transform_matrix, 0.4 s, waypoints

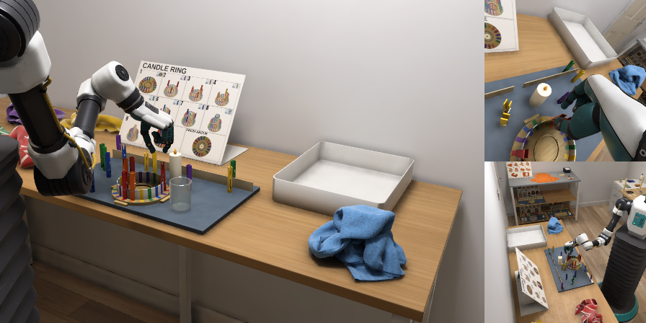R 465 -371 130, 11 0 -99, 9 -100 1, 7, tips 15 31 124, 16 63 125, 7 43 74, -10 40 66, -21 39 60. Base. Camera -816 -521 586, 93 -5 -36, -4 -100 3
matrix: 0.990 0.093 0.107 0.465 0.094 -0.996 -0.003 -0.371 0.106 0.013 -0.994 0.130; gripper: 0.007; thumb: 0.015 0.031 0.124; index: 0.016 0.063 0.125; middle: 0.007 0.043 0.074; ring: -0.010 0.040 0.066; little: -0.021 0.039 0.060
base: 0.000 0.000 0.000

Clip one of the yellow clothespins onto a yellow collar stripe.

matrix: 0.991 0.021 0.130 0.533 0.013 -0.998 0.061 -0.328 0.131 -0.059 -0.990 0.118; gripper: 0.000; thumb: 0.016 0.046 0.120; index: 0.018 0.047 0.121; middle: 0.007 0.043 0.071; ring: -0.010 0.040 0.063; little: -0.020 0.039 0.057
base: 0.000 -0.001 0.001
